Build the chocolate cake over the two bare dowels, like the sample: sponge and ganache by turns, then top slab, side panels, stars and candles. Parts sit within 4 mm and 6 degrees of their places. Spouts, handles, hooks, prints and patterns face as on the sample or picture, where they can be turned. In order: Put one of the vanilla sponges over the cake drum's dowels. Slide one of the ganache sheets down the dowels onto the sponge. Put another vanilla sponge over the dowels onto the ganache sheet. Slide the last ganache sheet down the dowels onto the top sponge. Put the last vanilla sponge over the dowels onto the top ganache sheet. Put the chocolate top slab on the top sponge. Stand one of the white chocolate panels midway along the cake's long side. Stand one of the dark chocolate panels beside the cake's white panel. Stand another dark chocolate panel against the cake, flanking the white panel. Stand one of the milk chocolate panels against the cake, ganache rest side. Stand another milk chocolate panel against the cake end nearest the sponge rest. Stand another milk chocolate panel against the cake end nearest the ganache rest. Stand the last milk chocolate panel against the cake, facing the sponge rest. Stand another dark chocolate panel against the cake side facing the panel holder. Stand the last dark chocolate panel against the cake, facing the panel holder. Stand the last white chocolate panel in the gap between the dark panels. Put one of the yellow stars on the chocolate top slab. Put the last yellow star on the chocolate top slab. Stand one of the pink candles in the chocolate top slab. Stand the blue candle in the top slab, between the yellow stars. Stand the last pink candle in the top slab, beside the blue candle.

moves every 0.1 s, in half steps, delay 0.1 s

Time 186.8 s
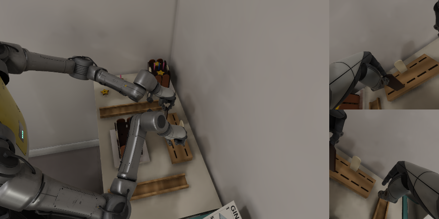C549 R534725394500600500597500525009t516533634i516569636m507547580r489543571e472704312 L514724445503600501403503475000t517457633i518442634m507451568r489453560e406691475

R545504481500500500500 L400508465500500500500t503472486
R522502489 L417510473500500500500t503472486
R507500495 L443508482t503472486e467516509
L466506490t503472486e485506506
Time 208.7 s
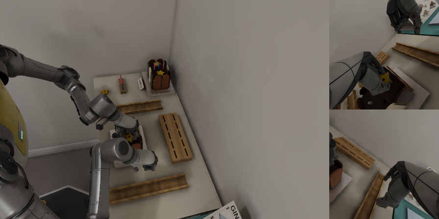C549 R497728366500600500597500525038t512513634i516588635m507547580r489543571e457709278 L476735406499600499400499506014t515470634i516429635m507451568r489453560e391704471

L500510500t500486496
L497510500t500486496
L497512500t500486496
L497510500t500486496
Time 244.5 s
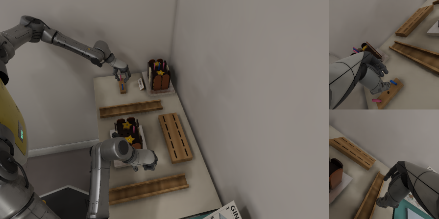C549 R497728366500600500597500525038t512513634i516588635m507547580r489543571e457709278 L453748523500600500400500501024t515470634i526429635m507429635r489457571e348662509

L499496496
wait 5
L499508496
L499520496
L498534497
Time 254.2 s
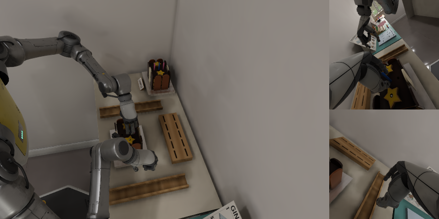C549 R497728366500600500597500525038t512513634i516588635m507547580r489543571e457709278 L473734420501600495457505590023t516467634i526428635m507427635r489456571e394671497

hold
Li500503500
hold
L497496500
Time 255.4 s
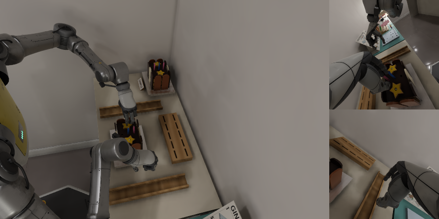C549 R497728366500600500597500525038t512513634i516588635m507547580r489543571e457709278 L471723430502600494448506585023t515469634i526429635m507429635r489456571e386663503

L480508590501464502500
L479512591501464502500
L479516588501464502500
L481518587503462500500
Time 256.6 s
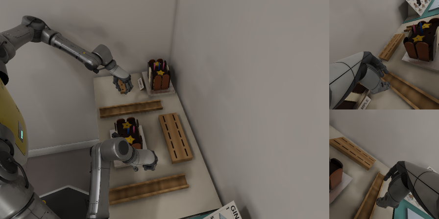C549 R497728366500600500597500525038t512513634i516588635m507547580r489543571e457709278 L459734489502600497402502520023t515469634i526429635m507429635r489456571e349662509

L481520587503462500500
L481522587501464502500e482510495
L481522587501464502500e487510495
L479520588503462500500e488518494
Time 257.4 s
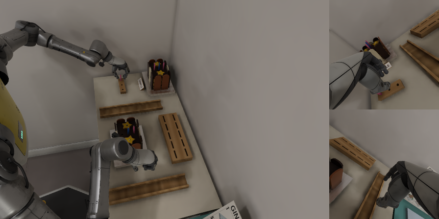C549 R497728366500600500597500525038t512513634i516588635m507547580r489543571e457710278 L450744528501600499406501466023t515469634i526429635m507429635r489456571e342668506

L483520576504472502500
L486516564503480500500
L492510547502488499500
L495506531
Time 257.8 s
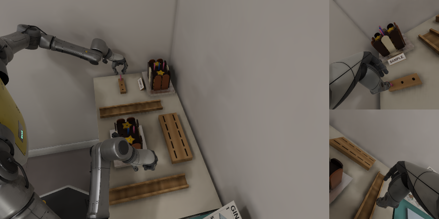C549 R497728366500600500597500525038t512513634i516588635m507547580r489543571e457710278 L447748543501600500413500451023t515469634i526429635m507429635r489456571e343671505

L496500512
L497498502501500502500
hold
hold
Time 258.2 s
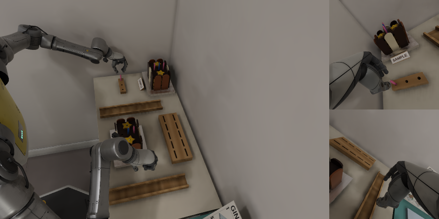C549 R497728366500600500597500525038t512513634i516588635m507547580r489543571e457710278 L447748545500600500413500451023t515469634i526429635m507429635r489456571e344671506

L499498496
hold
L501498494
L500496493
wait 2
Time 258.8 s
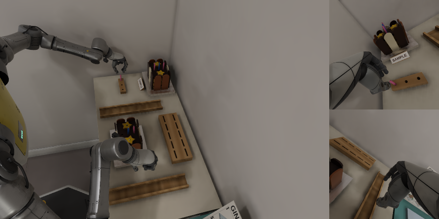C549 R497728366500600500597500525038t512513634i516588635m507547580r489543571e457710278 L447748544500600500413500451023t515469634i526429635m507429635r489456571e344671505

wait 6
L499496498
hold
hold
hold
L499508498
L499520498
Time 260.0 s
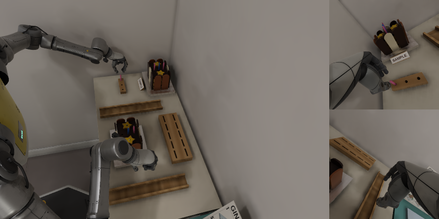C549 R497728366500600500597500525038t512513634i516588635m507547580r489543571e457710278 L447749545500600500413500451023t515469634i526429635m507429635r489456571e344672505

L498532497
L498538497t500499500i500502500m500502500
L498536497t501496500i500505500m500505500
L499524498i500502499m500502499r500500499
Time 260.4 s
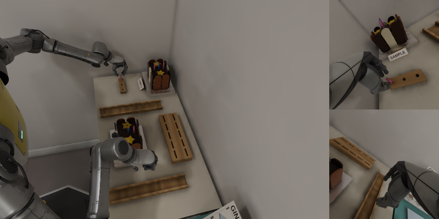C549 R497728366500600500597500525038t512513634i516588635m507547580r489543571e457710278 L447757545500600500413500451020t516468634i526431635m507431635r489456571e346676503

L500512497t500500501i500501500m500501500r500500501
Lt500499500i500501500m500502500r500500501
Lt500498499m500502500r500500499
Lt500498500i500501500m500501500r500500499
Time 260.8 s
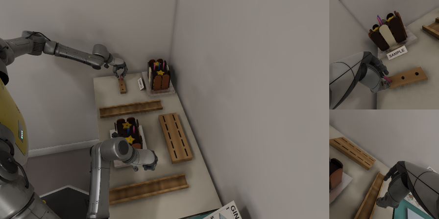C549 R497728366500600500597500525038t512513634i516588635m507547580r489543571e457710278 L447759545500600500413500451014t516465634i526434635m507434635r489456571e347678503

Lt501496500i500503500m500503500
Li500505500m500504500r500500501
Lt501496500m500505500
Lt501496500i500505500m500505500
Li500505500m500505500
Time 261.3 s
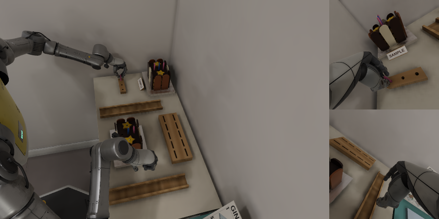C549 R497728366500600500597500525038t512513634i516588635m507547580r489543571e457710278 L447759545500600500413500451006t517461634i526438635m507438635r489456571e347678503

Lt501496500i500505500m500505500
Lt501496500i500505500m500505500
Lt500498499i499501499m500501499r500500499
Lt500496498i499502498r500500497
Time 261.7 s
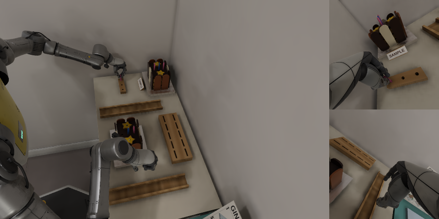C549 R497728366500600500597500525038t512513634i516588635m507547580r489543571e457710278 L447759545500600500413500451000t517459635i526443636m507443636r489456572e347678503

Lt500496498
Lt500494499i499504499m500503499r500500497
Lr500500497
Lt500496499
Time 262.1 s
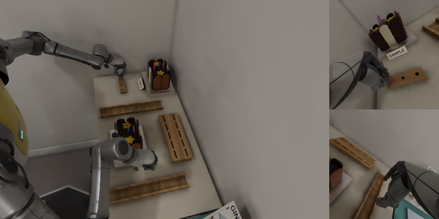C549 R497728366500600500597500525038t512513634i516588635m507547580r489543571e457710278 L447759545500600500413500451000t517458634i526442635m507443635r489456568e347678503

Lr500499498
L498494497
L498484497
L499472496
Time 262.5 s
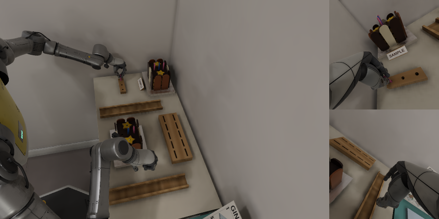C549 R497728366500600500597500525038t512513634i516588635m507547580r489543571e457710278 L447758545500600500413500451000t517458634i526443635m507444635r489455566e346677503

L500460490
L502456479
L504458460500508500500e490474510
L506464442500516500500e490474510
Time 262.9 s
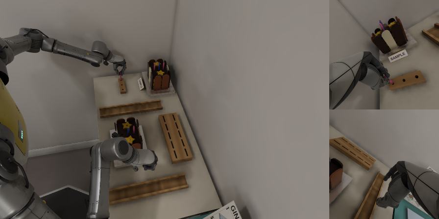C549 R497728366500600500597500525038t512513634i516588635m507547580r489543571e457709278 L447751542500600500413500451000t517458634i526443635m507444635r489455566e343673505

L508466428500524500500e489474508
L510466417499532498500t500494499
L510464410499536498500r500500499
L512466406497536500500
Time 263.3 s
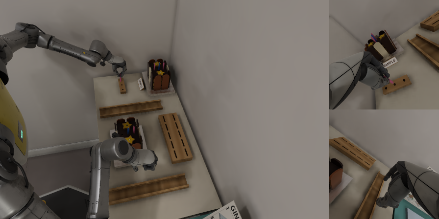C549 R497728366500600500597500525038t512513634i516588635m507547580r489543571e457709278 L449743527501600501405501469000t517458634i526443635m507444635r489455565e340667507

L512466406497538500500
L514466405497538500500
L511468404500538500500
L512468403500538500500
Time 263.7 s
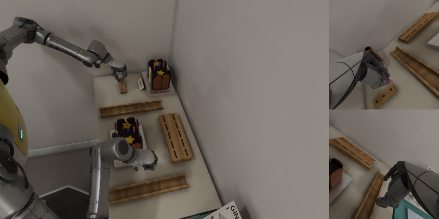C549 R497728366500600500597500525038t512513634i516588635m507547580r489543571e457709278 L452737507501600500400501496000t517458635i526443636m507444635r489455565e342662508

L511470401497538500500
L513468400497540500500
L511468401497540500500
L511468404497538500500
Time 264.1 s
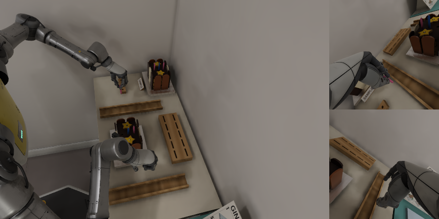C549 R497728366500600500597500525038t512513634i516588635m507547580r489543571e457709278 L455731487502600500403502524000t517458635i526443636m507444635r489455565e347659510

L511470404500538500500
L511472401500538500500
L511472401497538500500
L509472401497538500500e560494499
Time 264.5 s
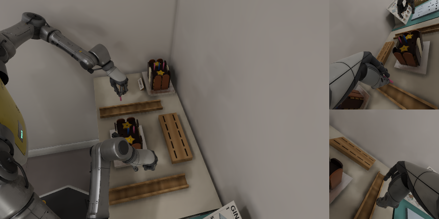C549 R497728366500600500597500525038t512513634i516588635m507547580r489543571e457709278 L458725467502600499413502549000t517458635i526443636m507444635r489455565e356658510

L509474401498538501500
L509480401500538500500
L512490399499538498500
L513500400497538500500
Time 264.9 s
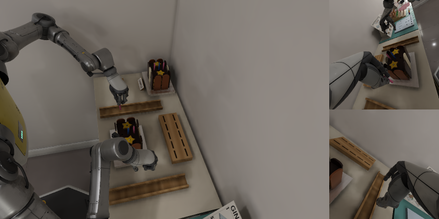C549 R497728366500600500597500525038t512513634i516588635m507547580r489543571e457709278 L460720446502600498430502572000t517458635i526443636m507444635r489455565e369659509

L515510404497538500500
L516516408499534498500
L515520421500528500500
L512520438500520500500
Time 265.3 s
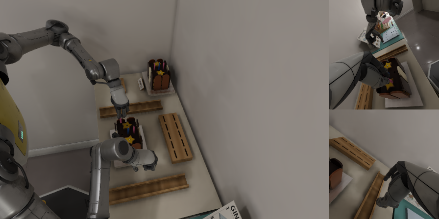C549 R497728366500600500597500525038t512513634i516588635m507547580r489543571e457709278 L463723426502600497451503587000t517458635i526443636m507444635r489455565e385665503

L508518455
L504510468499502498500
L500506483
hold
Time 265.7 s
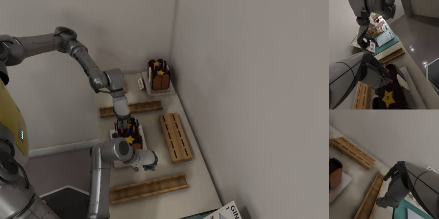C549 R497728366500600500597500525038t512513634i516588635m507547580r489543571e457709278 L466727417501600497457503590000t517458635i526443636m507444635r489455565e390669499

hold
hold
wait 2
L497498502
L497500502
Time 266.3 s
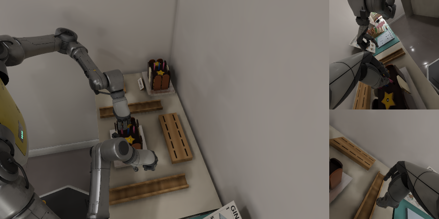C549 R497728366500600500597500525038t512513634i516588635m507547580r489543571e457709278 L466727417501600497457504590000t517458635i526443636m507444635r489455565e390669499

hold
hold
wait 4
L498500497501500502500
L499502496503500505500
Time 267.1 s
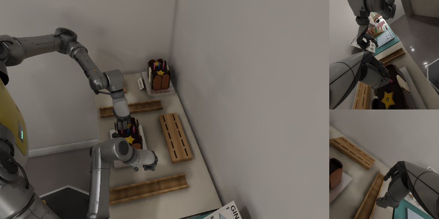C549 R497728366500600500597500525038t512513634i516588635m507547580r489543571e457709278 L465727418501600497457504590000t517458635i526443636m507444635r489455565e390669499

L500504497503500505500
L500504497503500505500
L499506496
L498508497
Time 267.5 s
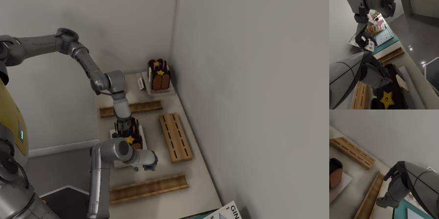C549 R497728366500600500597500525038t512513634i516588635m507547580r489543571e457709278 L466728417498600499457500590000t517458635i526443636m507444635r489455565e392669498

L497512500
L497510500
L497506500
hold
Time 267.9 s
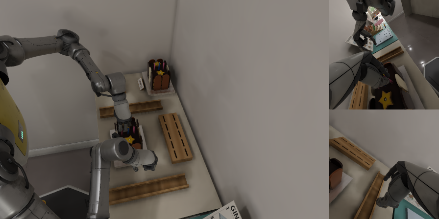C549 R497728366500600500597500525038t512513634i516588635m507547580r489543571e457709278 L466731417498600499457500590000t517457635i526443636m507444635r489455565e392670498

hold
hold
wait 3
L497506500
L497512500
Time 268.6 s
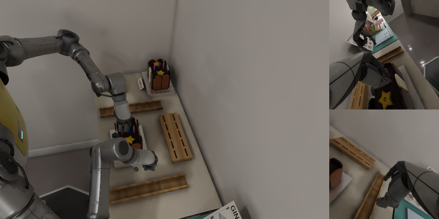C549 R497728366500600500597500525038t512513634i516588635m507547580r489543571e457709278 L466731417498600499457500590000t517457635i526443636m507444635r489455565e392670498

L499516498
L499516498t500495498
L498510501t500498499i500501500m500499500r500500501
L497504502t500499500i499500500r500501504
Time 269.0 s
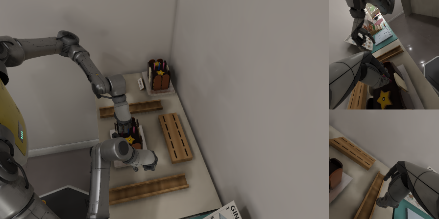C549 R497728366500600500597500525038t512513634i516588635m507547580r489543571e457709278 L466734417498600499457500590000t517457634i526443636m507444634r489455565e392672497

Lt499504500i500495500m500494501r500501506
Lt499508500i501491500m500490501r500501505
Lt498510500i501488500m500487501r500500503
Lt499506500i500491500
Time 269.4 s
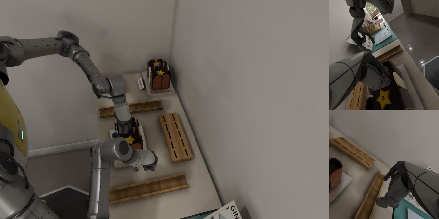C549 R497728366500600500597500525038t512513634i516588635m507547580r489543571e457709278 L466734418497600499457500590014t516464634i527434636m507434635r489457571e392672497

Li499497500m500497500
Li499501500m500501500
hold
hold
L497488500i500501500
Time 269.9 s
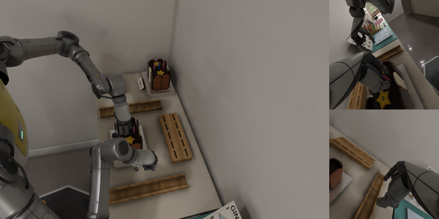C549 R497728366500600500597500525038t512513634i516588635m507547580r489543571e457709278 L466734418498600499457500590018t516467634i525432636m507432635r489456571e392672497

L497474500
L498458501
L496448505500496500500t500501500i500499500m500499500
L494450519500486500500t499505500i500495500m500495500
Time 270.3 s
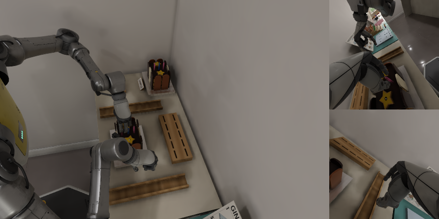C549 R497728366500600500597500525038t512513634i516588635m507547580r489543571e457709278 L466726418498600499456500590018t516467634i525432636m507432635r489456571e392668499

L491460536500476500500t499508500i500492500m500492500
L487470551500470500500t498510500i500489500m500490500
L485476559502466499500t498511500i500489500m500489500
L485480562502464499500t498511500i500489500m500489500
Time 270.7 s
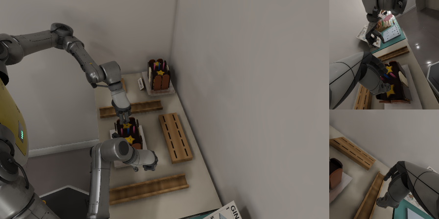C549 R497728366500600500597500525038t512513634i516588635m507547580r489543571e457709278 L464719428498600499438500579040t514477635i525421636m507421635r489456571e382664504

L485486562502464499500t498510500i500491500m500490500
L486492564502466499500m500494500
L486496564502466499500
L486498564502466499500
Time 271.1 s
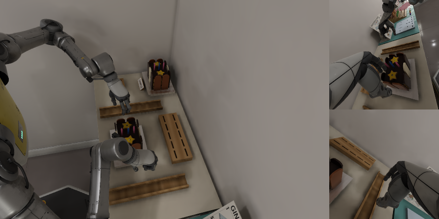C549 R497728366500600500597500525038t512513634i516588635m507547580r489543571e457709278 L461717442499600499420500560059t512487635i526412636m507411635r489456571e369663508

L485500562502466499500
L485500559502468499500
L486500554502470499500
L490500541502480499500
